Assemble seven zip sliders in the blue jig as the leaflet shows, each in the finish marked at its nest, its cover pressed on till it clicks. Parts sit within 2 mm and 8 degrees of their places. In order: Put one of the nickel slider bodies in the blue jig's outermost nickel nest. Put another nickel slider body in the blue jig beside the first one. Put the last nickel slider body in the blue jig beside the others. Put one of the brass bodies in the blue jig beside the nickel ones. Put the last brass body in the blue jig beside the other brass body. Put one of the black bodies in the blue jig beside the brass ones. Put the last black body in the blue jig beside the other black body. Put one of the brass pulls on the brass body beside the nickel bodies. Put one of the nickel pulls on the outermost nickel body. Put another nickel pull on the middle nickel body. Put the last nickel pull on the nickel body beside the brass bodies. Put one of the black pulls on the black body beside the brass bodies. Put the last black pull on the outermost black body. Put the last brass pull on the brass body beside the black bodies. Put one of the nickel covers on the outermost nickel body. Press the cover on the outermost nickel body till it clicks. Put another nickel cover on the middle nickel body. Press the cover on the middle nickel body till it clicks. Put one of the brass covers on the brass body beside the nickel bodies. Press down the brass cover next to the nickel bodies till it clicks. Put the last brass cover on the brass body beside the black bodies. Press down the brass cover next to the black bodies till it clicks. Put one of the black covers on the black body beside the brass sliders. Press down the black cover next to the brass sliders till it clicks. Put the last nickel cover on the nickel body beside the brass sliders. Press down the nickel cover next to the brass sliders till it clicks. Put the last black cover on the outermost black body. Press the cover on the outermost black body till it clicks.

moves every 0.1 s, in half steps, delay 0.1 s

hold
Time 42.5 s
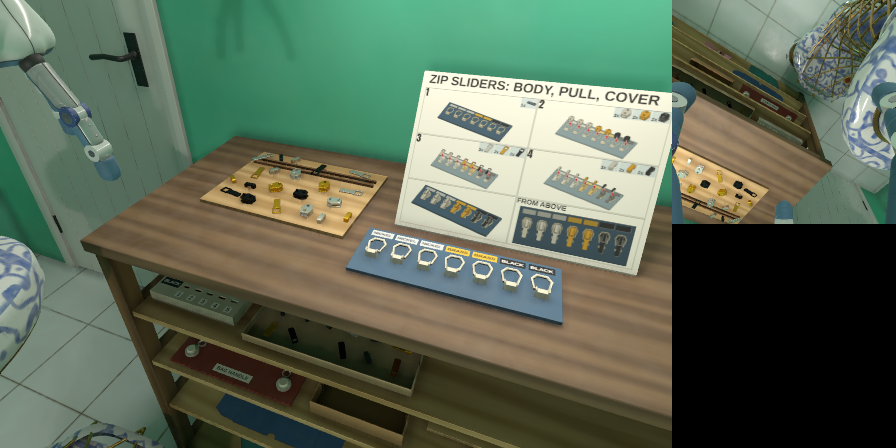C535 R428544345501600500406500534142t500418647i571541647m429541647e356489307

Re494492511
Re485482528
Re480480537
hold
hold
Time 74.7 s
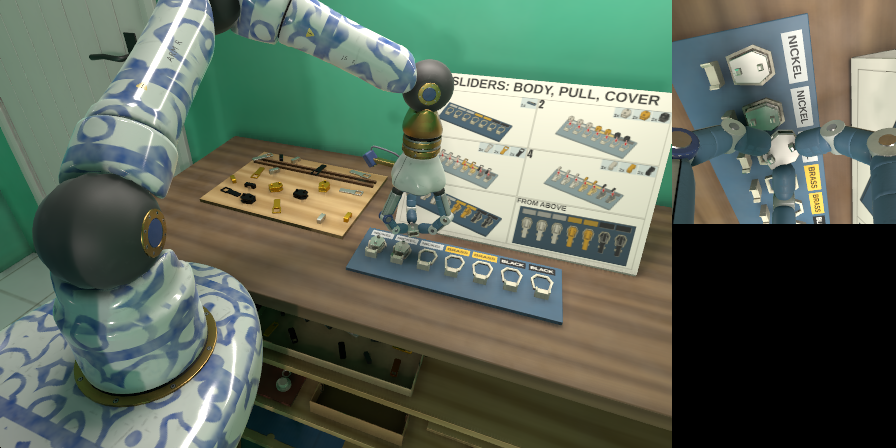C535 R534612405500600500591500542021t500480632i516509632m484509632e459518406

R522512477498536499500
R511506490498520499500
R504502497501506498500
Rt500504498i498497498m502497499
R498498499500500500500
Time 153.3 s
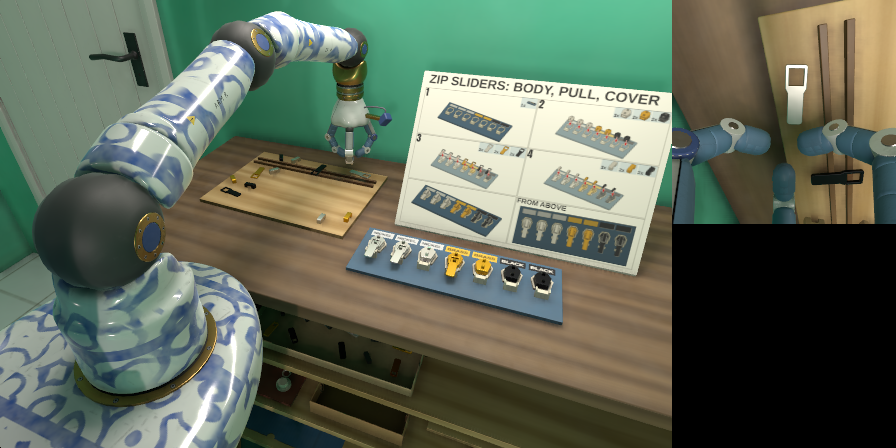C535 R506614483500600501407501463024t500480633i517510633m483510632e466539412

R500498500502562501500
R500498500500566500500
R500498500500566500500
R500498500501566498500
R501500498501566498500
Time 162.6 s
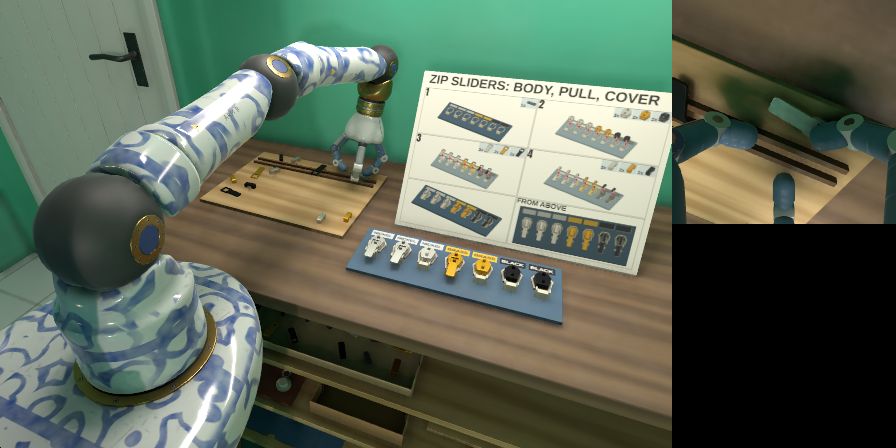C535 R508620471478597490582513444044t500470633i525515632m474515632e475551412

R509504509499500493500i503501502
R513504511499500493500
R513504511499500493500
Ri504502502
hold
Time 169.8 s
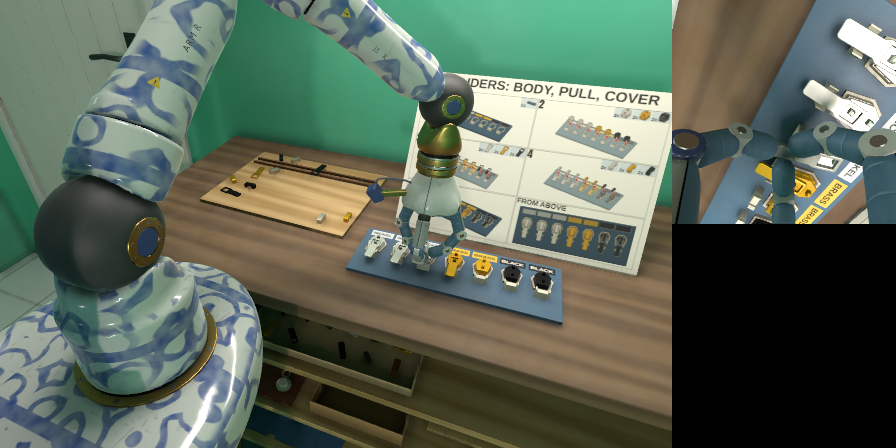C535 R535613389496599488543513589013t500486631i512506632m486507633e470505392

R500508500494528488500
R500510500494526488500
R501510498496516494500
R500510500499506497500m504500498
R500510500
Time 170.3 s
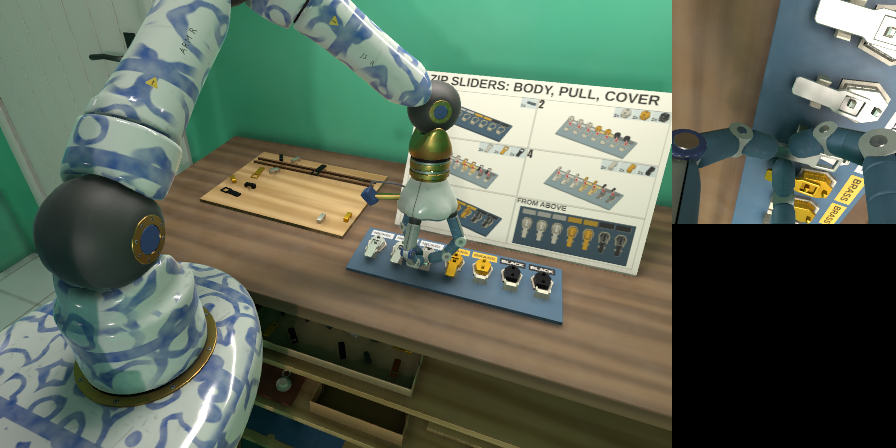C535 R535616389501599484559512580013t500486631i512506632m486508633e467508395

R498508499
R498504499
R500502500
hold
Rm502498498
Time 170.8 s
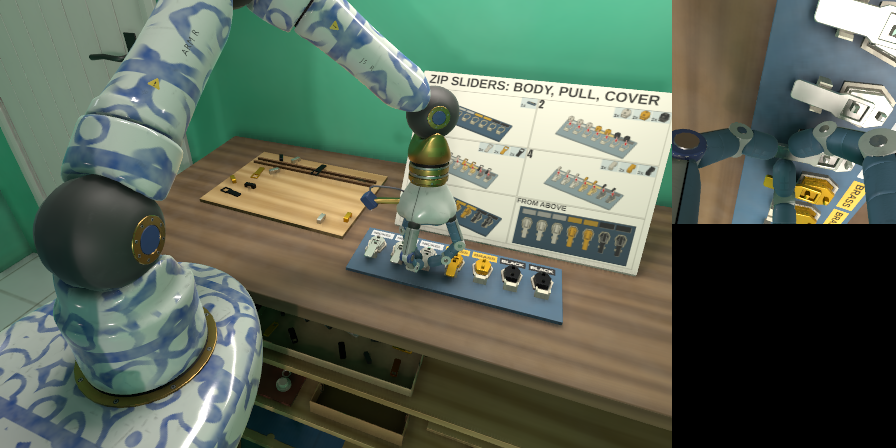C535 R535617389501599484559512580013t500486631i512505632m487508633e468509396

Rt500499500i499501499m501499499
Rt500496501i503503500m498501500
Rt500494501i506505500m496503500
Rt500495501
Ri505504500m497502500
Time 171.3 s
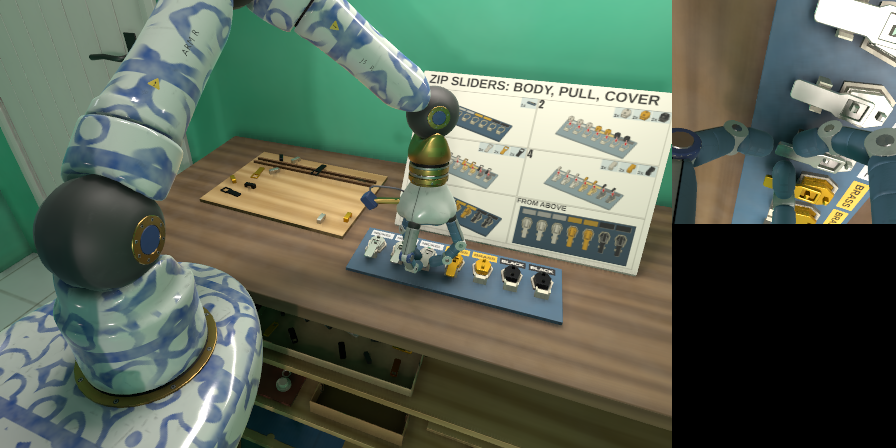C535 R535617389501599484559512580021t500481632i516509632m484509633e468509396

Ri503503501
Rt500499500i503502501
Ri502501501
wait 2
R500490500i501500501
R496476503500498500500
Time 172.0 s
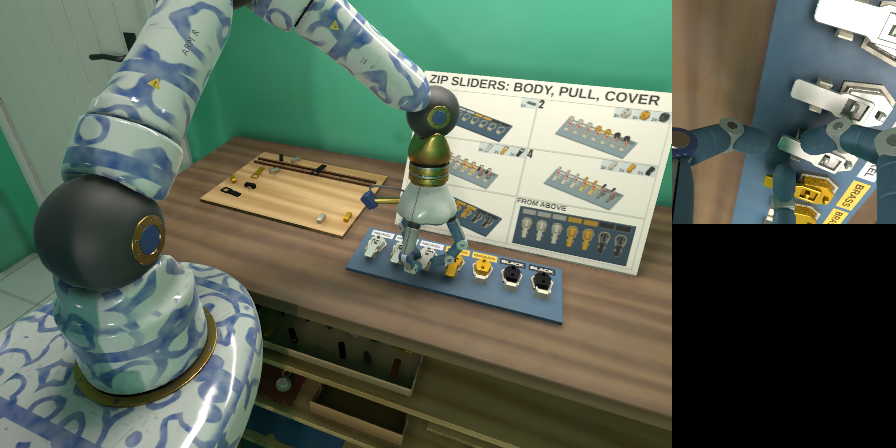C535 R535617389501599484559512580027t500479633i520512633m482511633e467508396

R480470515499490502500i499499500
R460470527499482502500t500499500i499500500m499500500
R439478544501472503500e444474495
R422488556500464504500
R417496562499460506500
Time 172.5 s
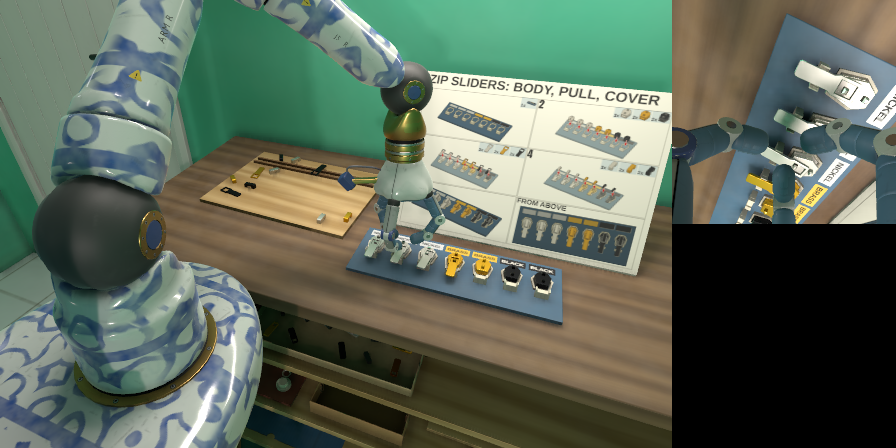C535 R522610398503599485541513590028t500478633i519511633m481511633e455501393

R415500561499460506500
R416500559502460505500
R416500559502460505500e452488488
R417500562502460505500e455494492
R417500562502460505500e462494491
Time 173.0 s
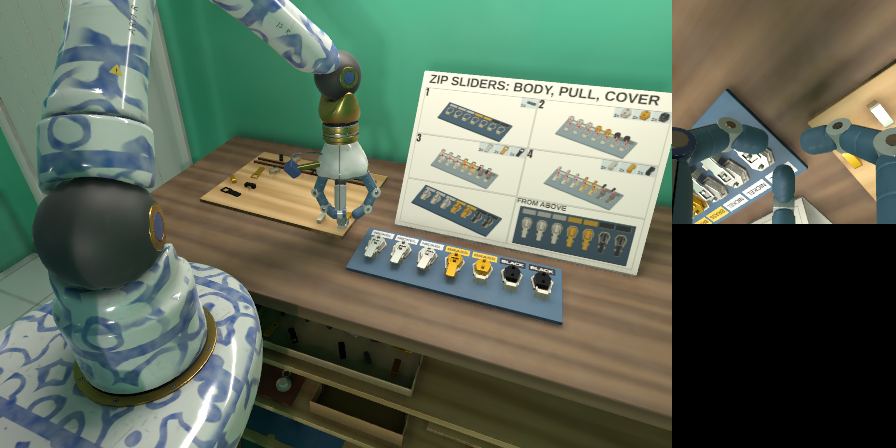C535 R498610415504599487503513599028t500478633i519511633m481511633e441497390

R418500560504460506500e467494491
R418500560504460506500e470496492
R418500560504458506500e474498494
R416500559504458506500e475500497
R416500559505460507500e477502498
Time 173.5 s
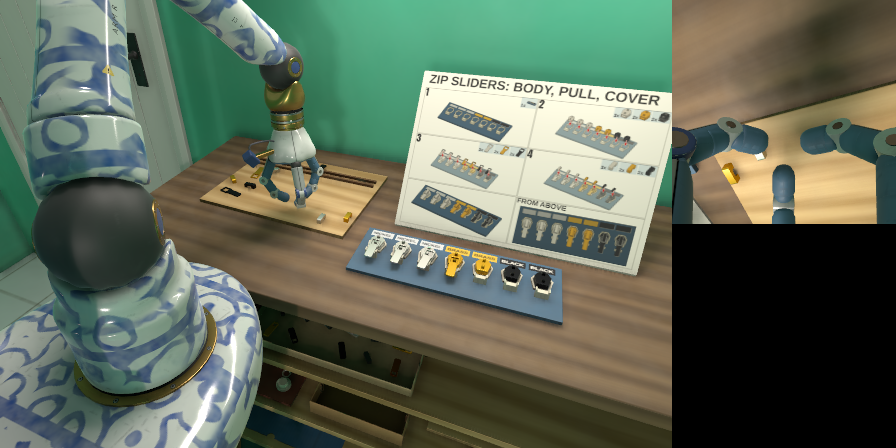C535 R474610432504600491463510592028t500478633i519511633m481511633e432496388

R418500560505462507500e478506500
R417500562505460507500
R418500560506460505500
R424502557506460505500
R434506550506462505500
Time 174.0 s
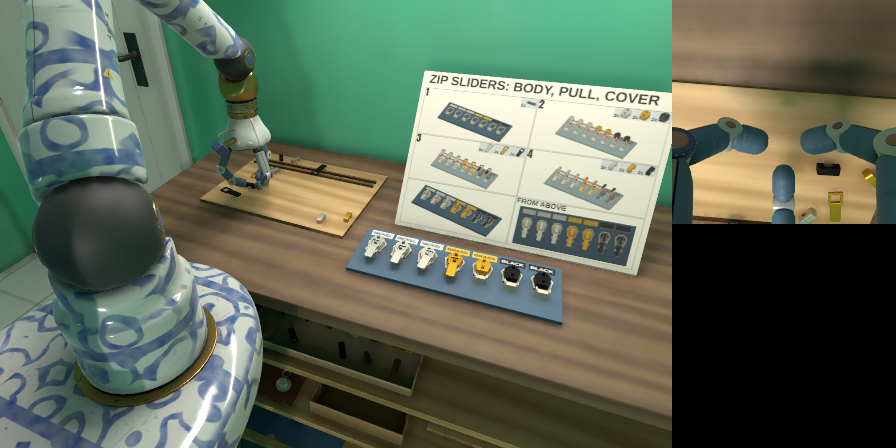C535 R451610449501600496430503572028t500478633i519511633m481511633e426499390

R449508537506468505500
R464508525506474505500
R482504514
R496502505502496501500
hold
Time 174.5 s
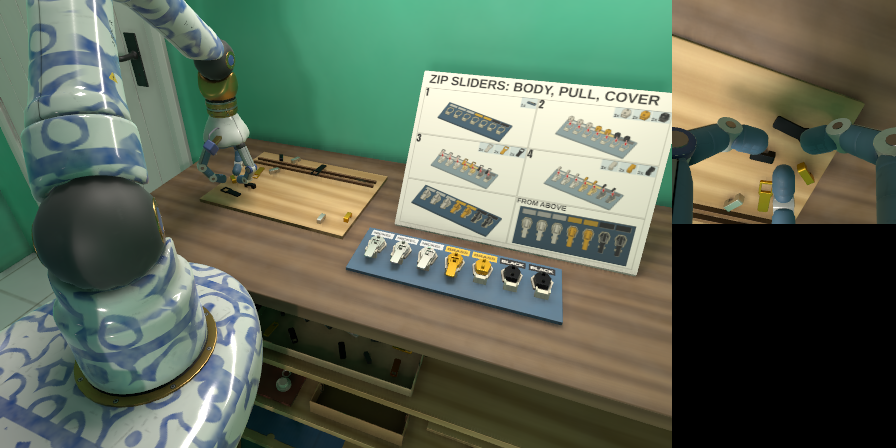C535 R442612455499600500418499557028t500478633i519511633m481511633e426501392

hold
R501514498
R501530498e492514512
R500538500501500498500
R500536500
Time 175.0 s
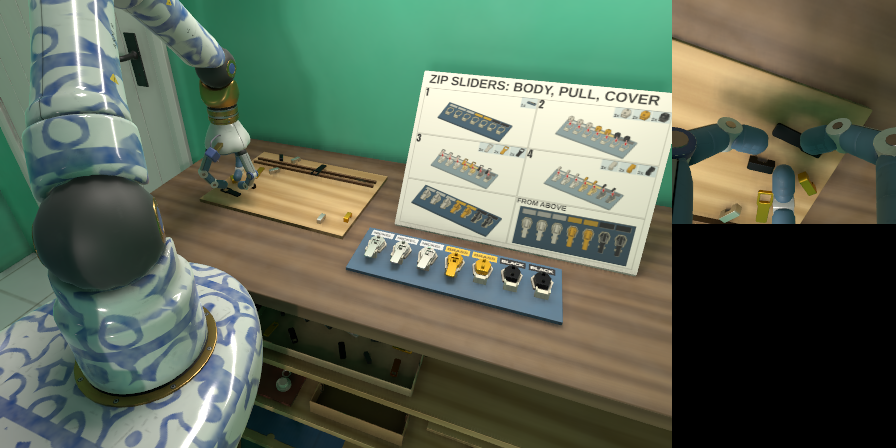C535 R442617455499600500418499557028t500478633i519511633m481511633e425503393

R503528499503500499500
R501518498
R498508499
R500502500
Rt500503500i498498500m502499500
Rt500505500i496497500m504498500
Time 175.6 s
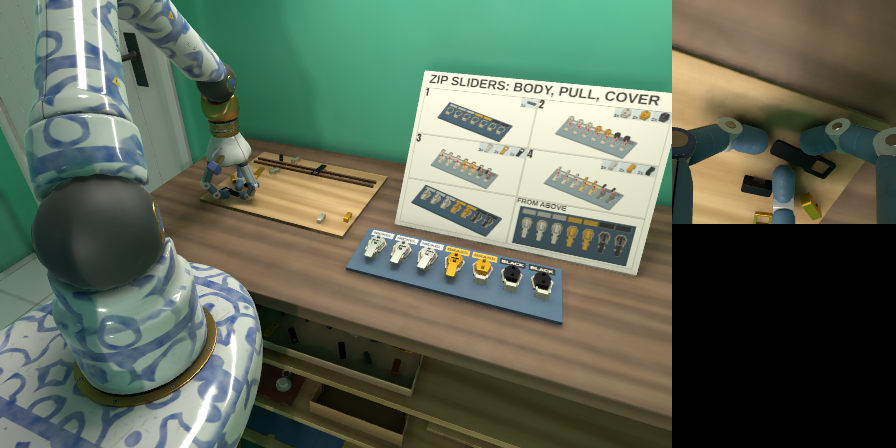C535 R442622455500600501418499557027t500478632i519511632m481510632e425505395

Rm504498500
R500502500t500504500i496498500m504498500
Ri496498500m504498500
Rt500503501m504498501
Rt500503501i501500501m500500501
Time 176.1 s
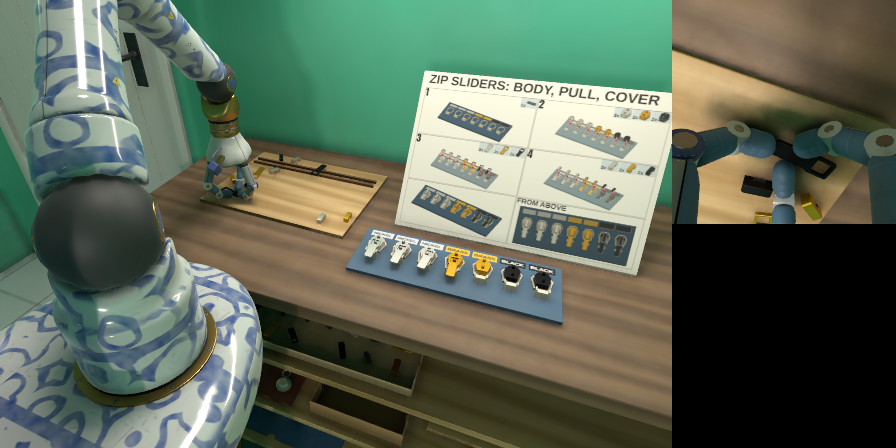C535 R442622455500600502418499557016t500485632i514508632m486508632e425505395

Rt500499500i499500500m501500499
Rt500500499i497498498m503498498
hold
hold
Ri497499499
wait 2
R502492501
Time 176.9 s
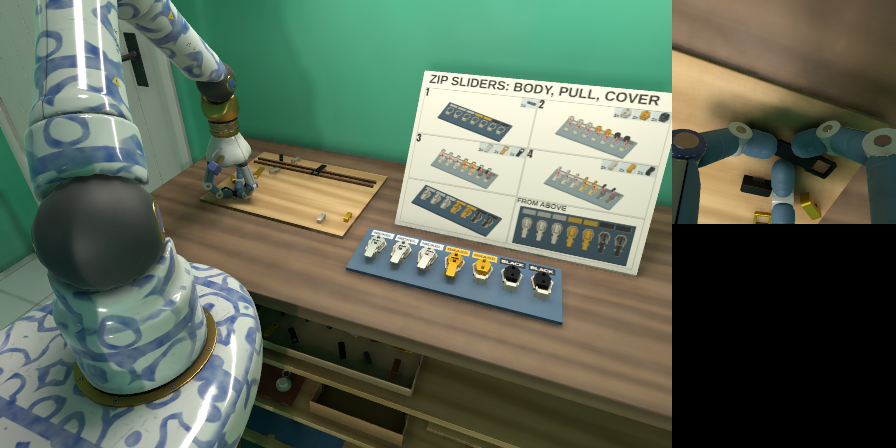C535 R442622455499600502418499557015t500485632i514507632m486507632e425505395

R503480499
R507464495500502500500
R520452485497508501500m503500498
R549458468497516501500
R576472452497522501500
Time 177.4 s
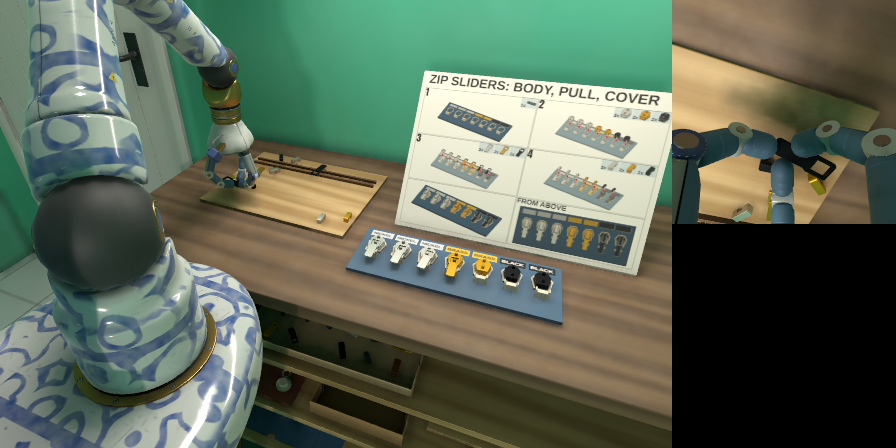C535 R448613451499600501422499562014t500485632i514507633m486507632e428499390

R587484444497526501500e530478483
R589494443496528500500e528486489
R588498442496528500500e534490494
R590500441496526500500e536490495
R590500441496526498500e538494496
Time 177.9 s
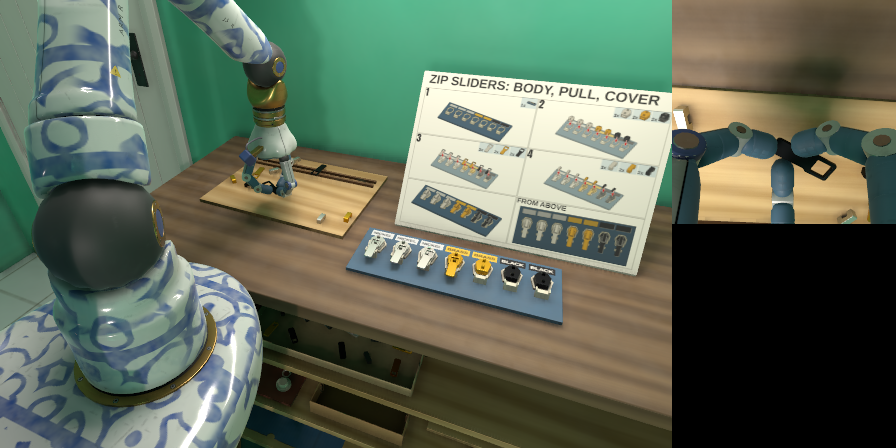C535 R473611436498600499440500580014t500485632i514507633m486507632e437495387

R590500443496528498500e538498499
R590500443496528500500e539500501
R590500441496526500500e540502504
R588500442496526498500e540506504
R590500443496528498500e542508505
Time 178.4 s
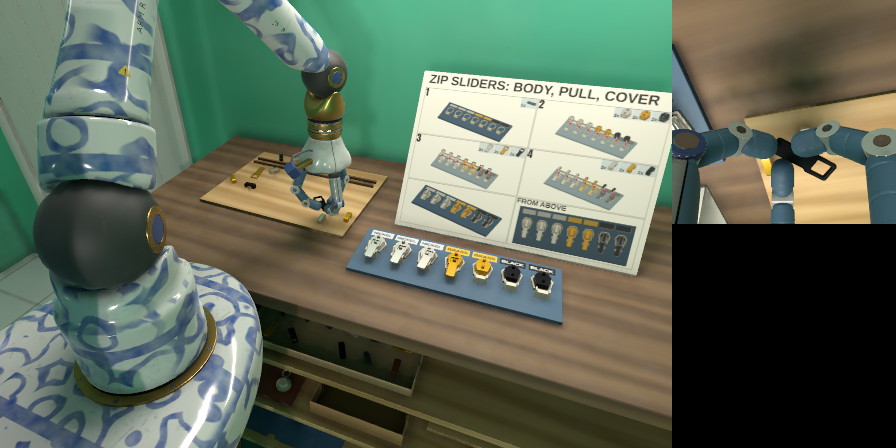C535 R496611421498600496460503592014t500485632i514507633m486507632e447494387

R590498443496528498500e546512506
R590500443496526498500e548514507
R590500443496526498500e550518506
R590500441496528498500e553520505
R590498443497528496500e554522504
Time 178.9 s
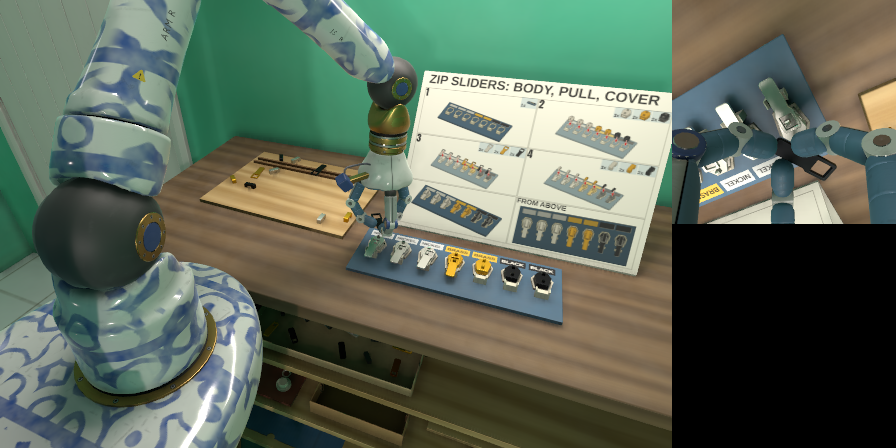C535 R521611405497600494486506599014t500485632i514507633m486507632e460498388

R590498443497526496500e556526505
R590500443496526498500
R590500443496526498500
R590500443497526496500
R589500445497528496500
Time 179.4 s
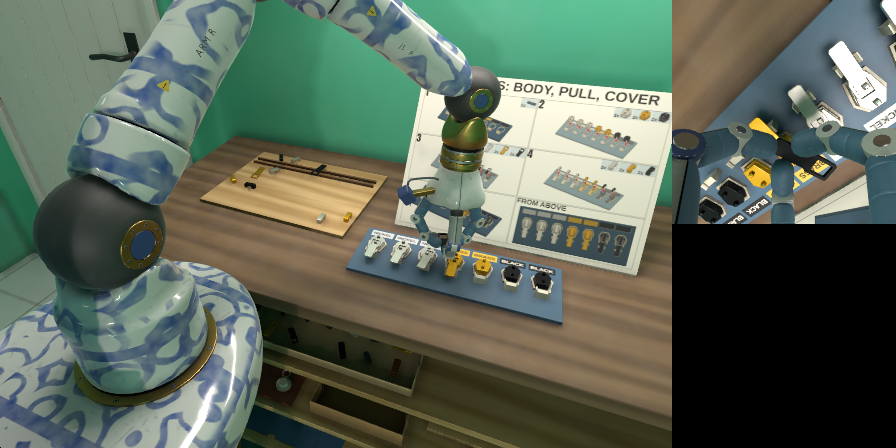C535 R547611389496600491512509599014t500485632i514507633m486507632e477506389

R583504447495528496500e559542493
R574506453495526496500e552544494
R555508464497522496500e544536492
R539510474499516497500
R520506485499508497500
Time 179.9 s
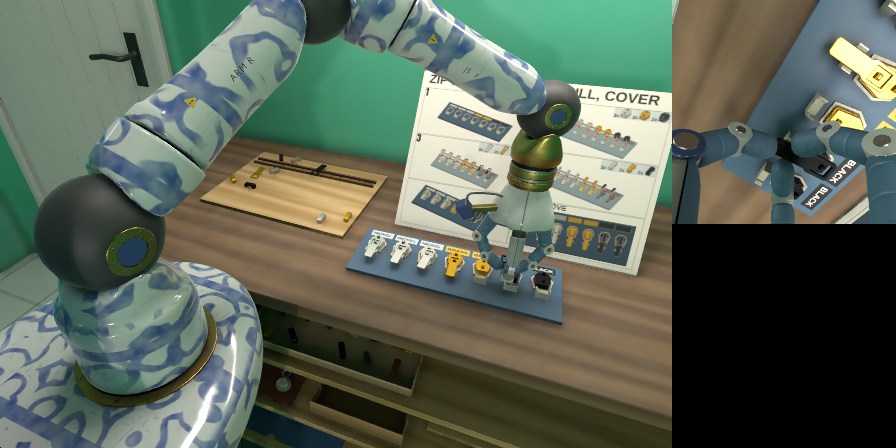C535 R567613376495599489536512593014t500485632i514507633m486507632e495518386

hold
hold
hold
R502508501497500505500
R502514501495498511500
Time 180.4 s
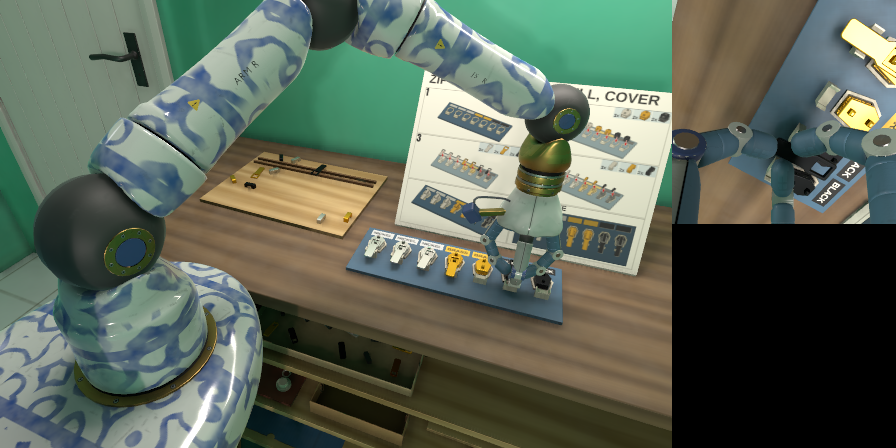C535 R568613376496599489537512592014t500485632i514507633m486507632e495518385

R502516501497498510500
R500514500499500506500
R498510499499500502500
R500508500
R499504502
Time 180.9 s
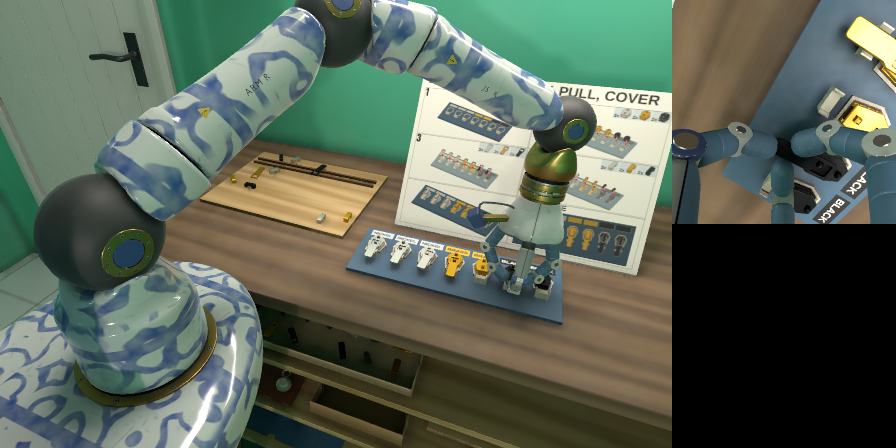C535 R568617376490598486535517592014t500485632i514507633m486507632e499523385

hold
Rt500499500i499500499m501501499
Rt500496501i502502500m498502500
Rt500494501i504503500m496504501
Ri504503500
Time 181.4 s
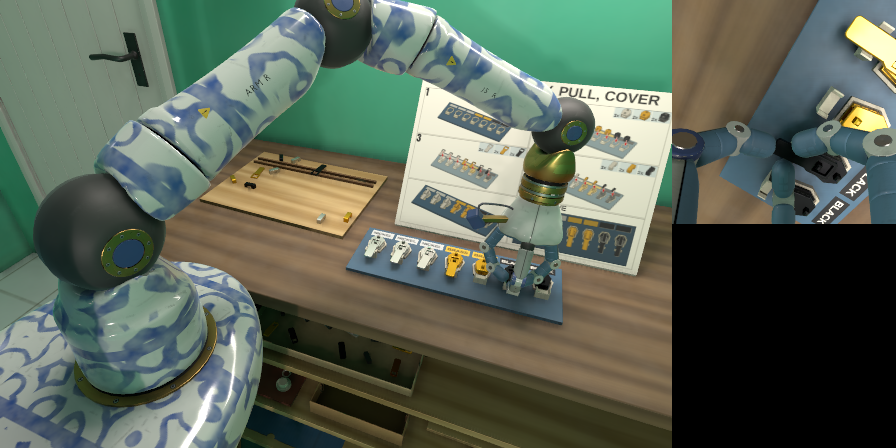C535 R568617376490598486535517592020t500482633i515508632m485509632e499524385

Rm497502500
hold
hold
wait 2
R500488500
R496476503
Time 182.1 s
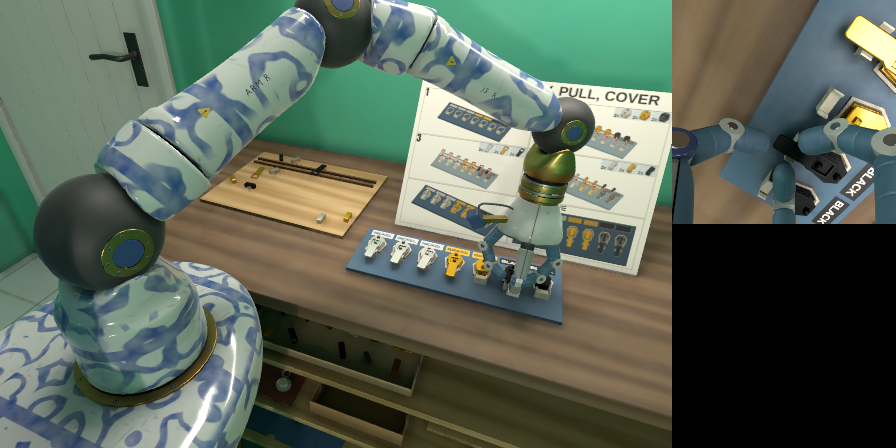C535 R568617376490598486535517592026t500479633i518510632m482511632e499524385

R479472516502496501500
R458472531502490501500t500499500i501501500m499500500
R439480548502484501500e444464524
R424490561504482502500t500499500e436466527
R420496566504480502500e434466522
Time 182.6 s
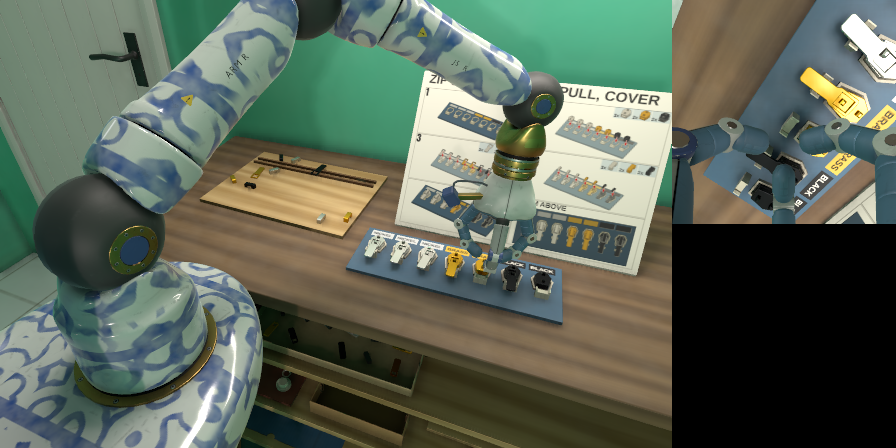C535 R555611386491599487525514596027t500479633i519511633m481511632e487514390

R420498564504480502500e436468518
R420500566504482502500
R418500565504482502500
R418500565504480502500
R420500566504480502500
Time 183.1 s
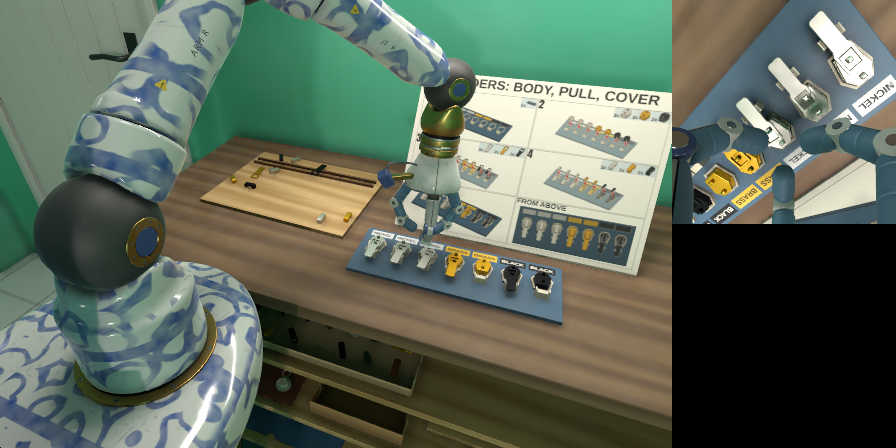C535 R534611402493599489509511599028t500478633i519511633m481511632e472507393

R423500567504480502500e445488509
R424498570504480500500e446492510
R429500574504482500500e455496510
R439500581504482500500e463504511
R447500588504480500500e472512517
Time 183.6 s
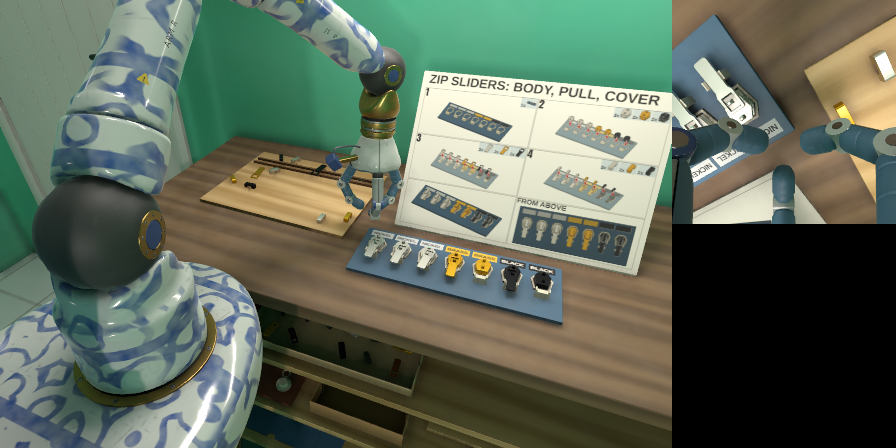C535 R513610422495600492490508599028t500478633i519511633m481511632e457503395

R454500591504480500500e479518521
R461502595506480501500e486526524
R466502599506482501500
R467500600505482498500
R468500598505480498500
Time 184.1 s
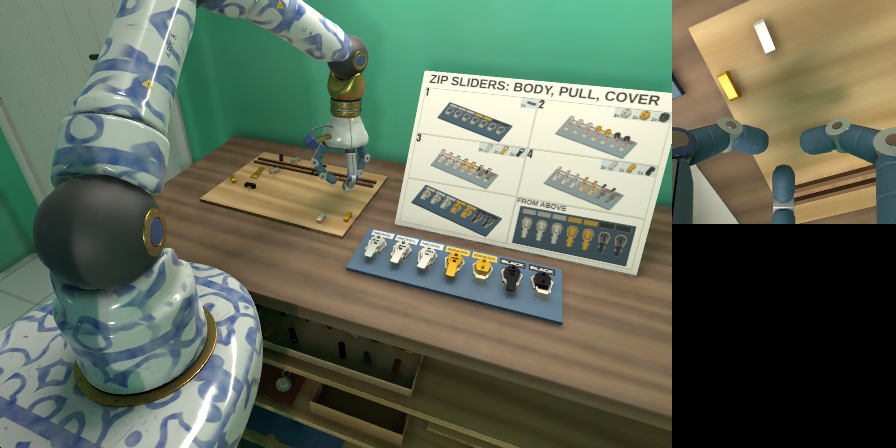C535 R501611449497600494472504596028t500478633i519511633m481511632e451510401

R467502597507480499500
R468502598507482499500
R469500592507482499500
R474500581507482499500
R480502564507484499500
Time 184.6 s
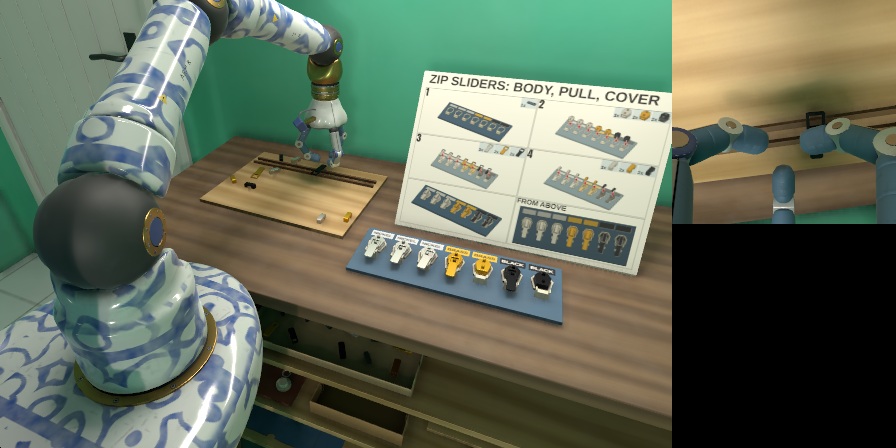C535 R491611477499600499453501588028t500478633i519511633m481511632e452525410

R487502545505488498500
R494500522
R501498507503498499500
hold
hold
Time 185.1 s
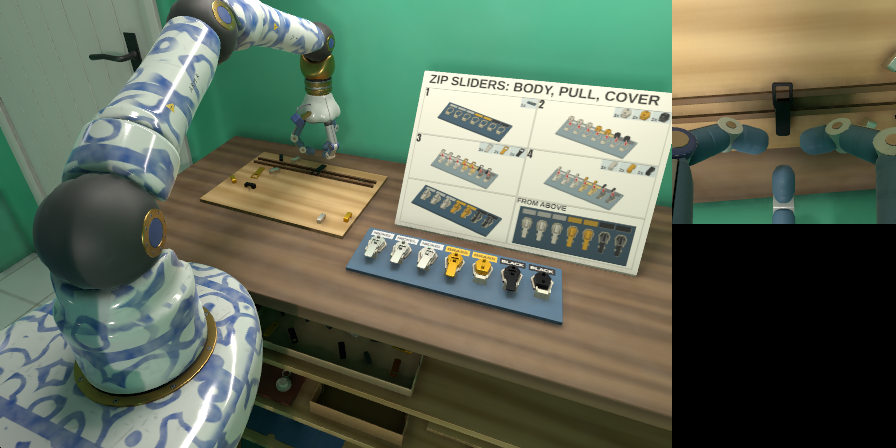C535 R489611483500600501448499585028t500478633i519511633m481511632e453530412

R500514500
R500528500
R503536499e495518506
R503534499
R500526500
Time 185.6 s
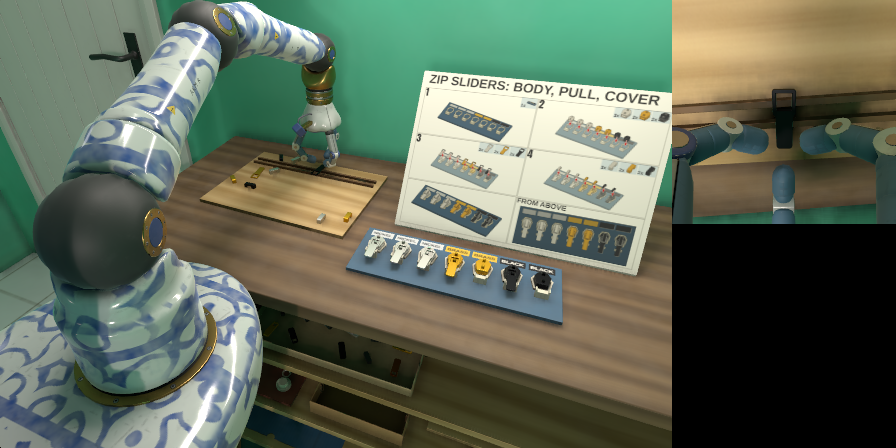C535 R489617483500600501448499585028t500478633i519511633m481511632e453532413

R500516500
hold
R500502500
Rt500503500i498499500m502499500
Rt500505500i496498500m504498500
Rm504498500
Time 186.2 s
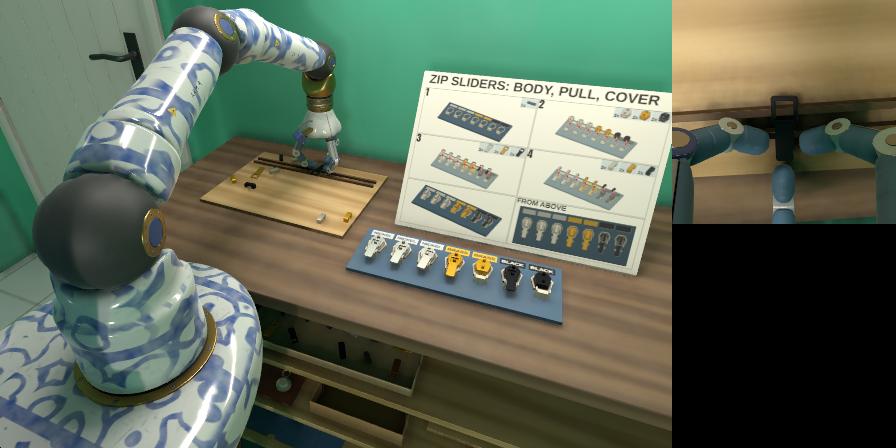C535 R489620483500600501448499585025t500480632i518511632m482510632e453534414

Rt500504500i496498500m504498500
Rt500503501i497498501m504498500
Rt500503501i497498501m504498500
Rt500498500i501500500m504498500
Rt500500498i498498498m502499498
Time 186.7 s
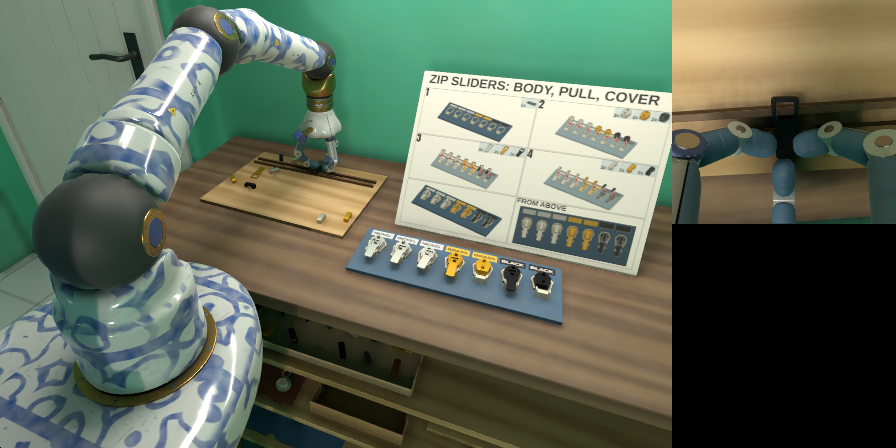C535 R489620483500600501448499585015t500485633i514509633m487507633e453534413

Rt500501499
Ri497498499
Rt500502500m501500500
hold
R500502500
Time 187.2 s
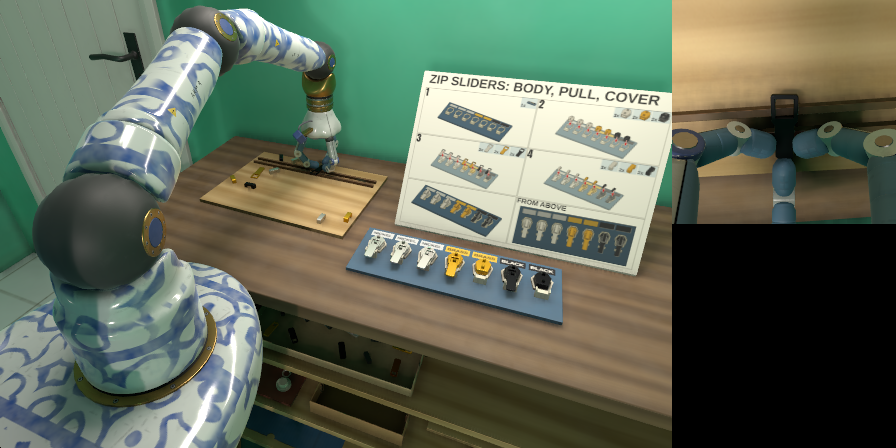C535 R489620483500600501448499585014t500484632i514508632m488507632e453534414

R500500500
R500492500
R501482498
R504466487500506500500
R511458472500516500500
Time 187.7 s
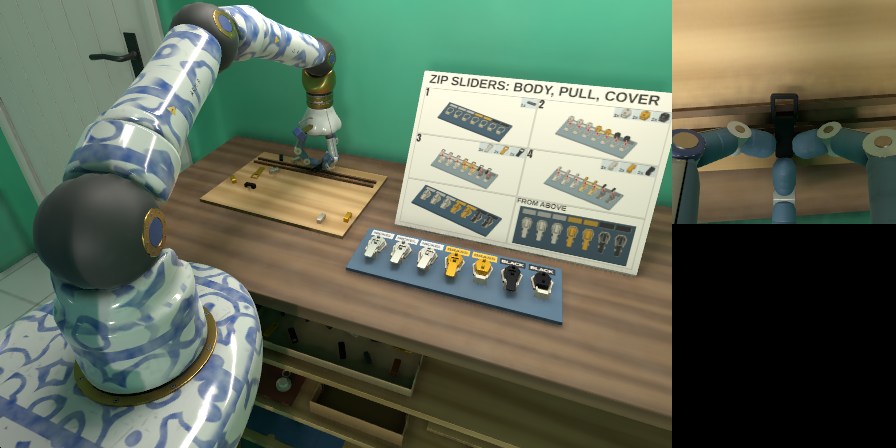C535 R490616482500600501449499586014t500484633i513508633m488507632e452531412

R525464443497534501500
R535478417497550501500
R542488405496558500500t500502498i498497498m500499500
R541494402496562500500e488460479
R542498405496562500500
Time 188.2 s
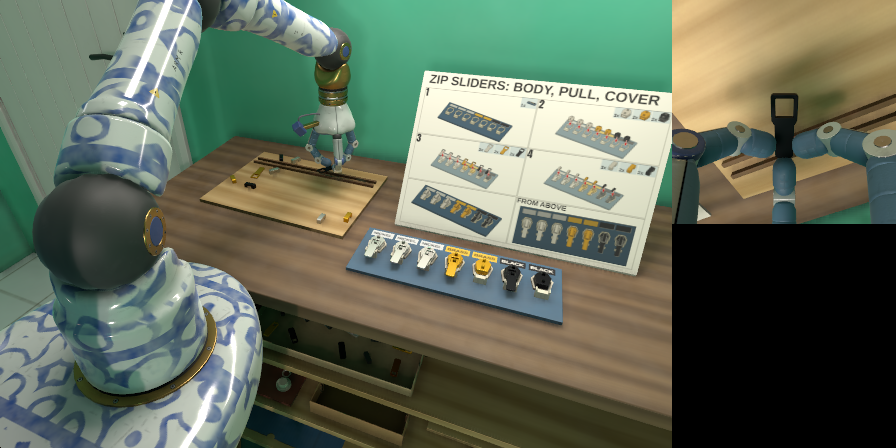C535 R498611463499600500487500599014t500484632i513508632m488507632e450518407

R542500405494562499500
R542500403494560499500
R546500405494560499500
R551498409494562499500
R556500412495562497500e516500499
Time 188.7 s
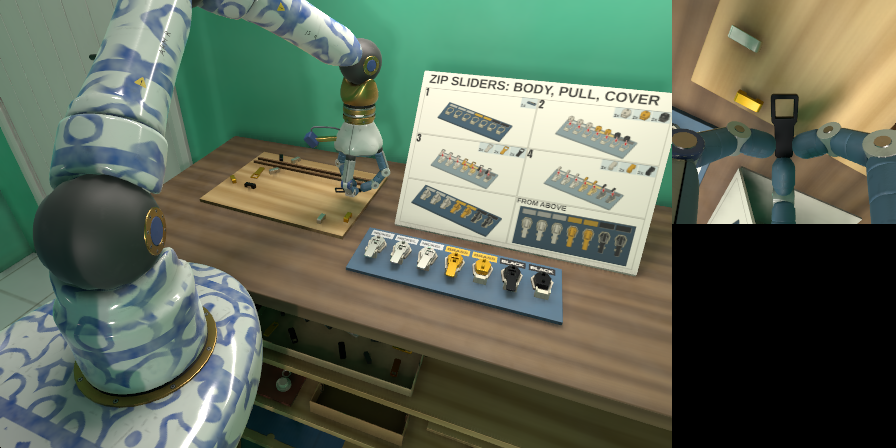C535 R512611434498600496550504586014t500484632i513508632m488506632e452509400

R562500417493560497500
R567498421493560497500
R572500424495560497500
R577500428495560497500
R578500431494560495500e549532508
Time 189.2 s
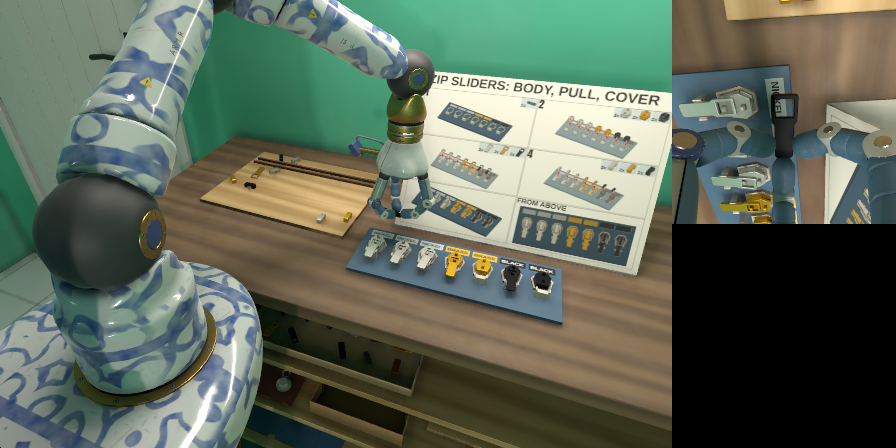C535 R531611412497600492590506544014t500484632i513508632m488506632e462512401

R578500431494560495500e550536506
R576498430494560495500
R578498431494560495500
R578500431495560493500
R578500431493560492500
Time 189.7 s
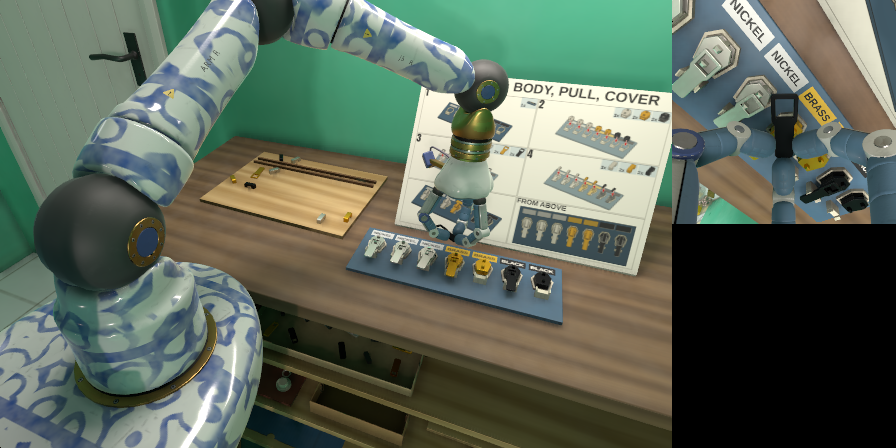C535 R551611395495599488600504492014t500484632i513508632m488506632e475520401

R578500431493558492500e569542482
R577500433493558492500e569546478
R571504436494560490500e565542471
R564506442495558491500e558538468
R550506455495548493500
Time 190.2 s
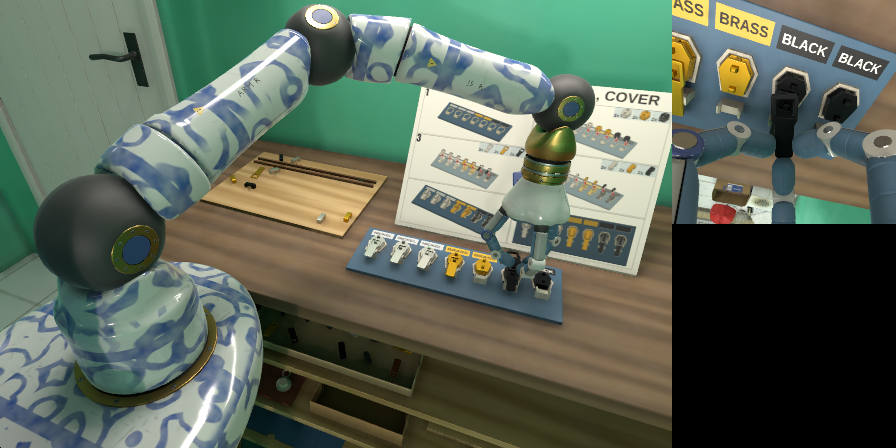C535 R573612375493599485575495435014t500484632i513508632m488506632e498534392

R534508470496536494500
R516506485498520495500
hold
hold
R500498500
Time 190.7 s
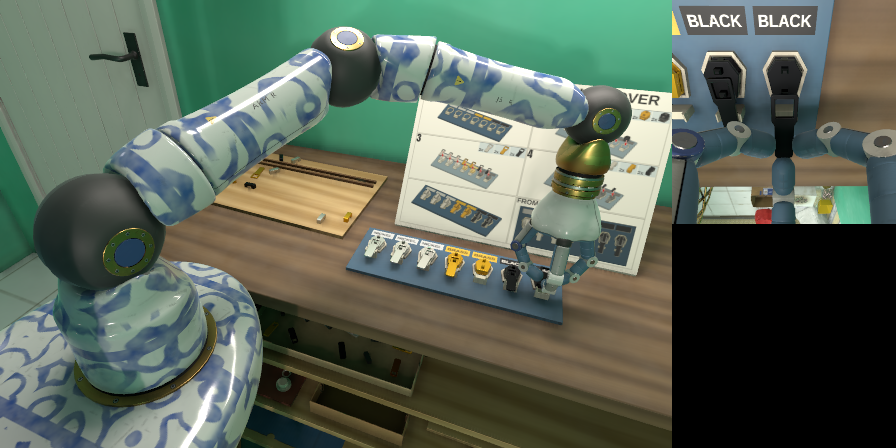C535 R578613371494598484563491423014t500484632i513508632m488506632e502537390

hold
R500504500499500497500
R500512500495498496500
R500516500494498495500
R502516501
R500514500499498497500
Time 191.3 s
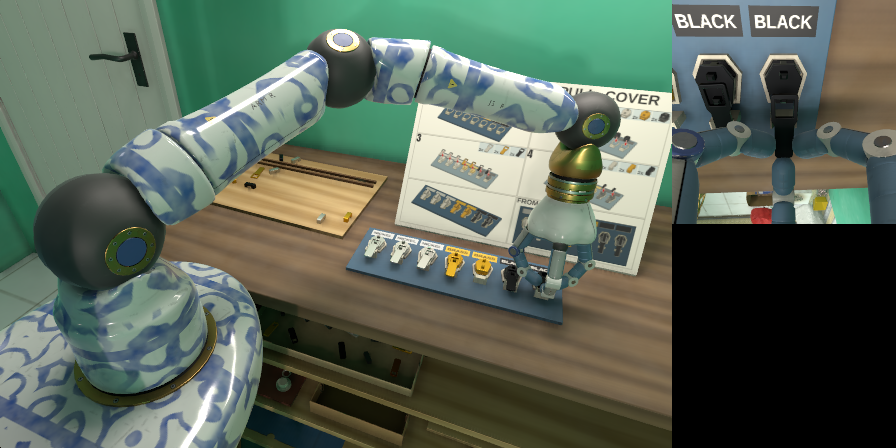C535 R578615371497598481563487423014t500484632i513508632m488506632e501538391

R500510500
R499506502
R500502500
Rt500501499i499498499
Rt500499500i499500500
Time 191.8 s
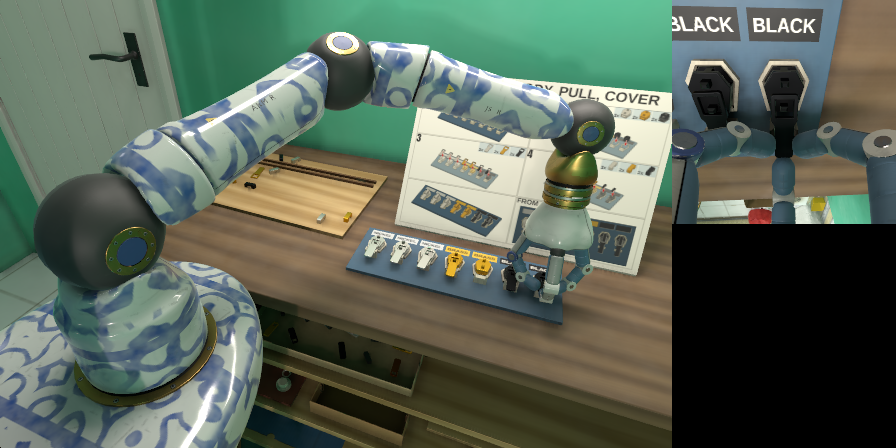C535 R578618371498598480563486424014t500484632i513508632m488506632e501539392

Ri501501500m499501500
Rt500498500i502501500m498501500
Rt500495500i505502500m494504500
Rt500496500
hold
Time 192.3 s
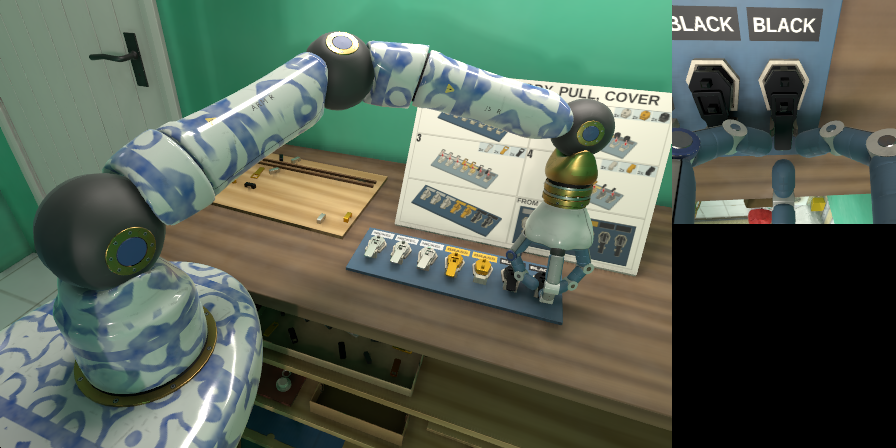C535 R578617371498598480563486424021t500480632i516510632m485508632e501539392

hold
hold
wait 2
R500488500
R496476503
R479470516502498501500
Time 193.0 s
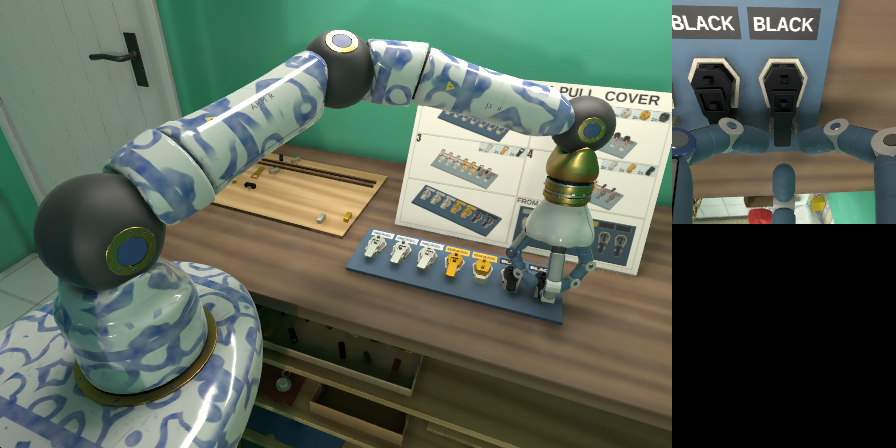C535 R578616371498598481563486424026t500479632i518510633m482510632e501539392

R458472533502496501500t500497500i503501500m497502500
R435480551502492501500i503502500m496502500e438474541
R421490562503490504500i503502500e425478546
R415496566503488504500
R415498566503488504500
